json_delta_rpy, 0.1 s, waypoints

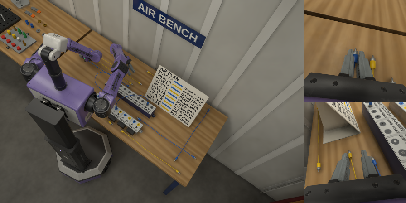R 548 -194 114, -25 -78 -58, -95 30 0, 30. L 549 267 34, 12 81 -57, 99 -15 0, 13. Base. Camera -434 -659 1657, 47 12 -87, 43 -90 11

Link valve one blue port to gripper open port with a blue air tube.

{"right": {"position": {"x": 0.0, "y": 0.1, "z": -0.1}, "rotation": {"roll": 0.0, "pitch": 0.2, "yaw": 0.4}}, "left": {"position": {"x": -0.5, "y": 0.1, "z": 3.2}, "rotation": {"roll": -0.2, "pitch": -0.1, "yaw": 0.7}, "grip": 0.00}}
